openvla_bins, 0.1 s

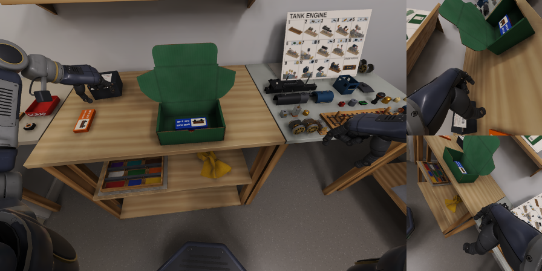R 351 41 422, -1 64 77, -59 -62 51, 44, tips 15 6 124, 15 87 125, 6 43 74, -10 40 66, -21 39 60. L -365 -144 598, -7 34 94, -85 47 -24, 45, tips 15 -6 124, 15 -87 125, 6 -44 74, -10 -40 66, -22 -39 59. Base. Camera 1311, 0 -64 -77

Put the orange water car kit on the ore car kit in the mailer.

126 127 128 128 128 128 117 128 128 128 128 128 128 128 128 128 128 128 128 128 128 128 126 128 129 128 128 128 117 128 128 128 128 128 128 128 128 128 128 128 128 128 128 128 130 130 128
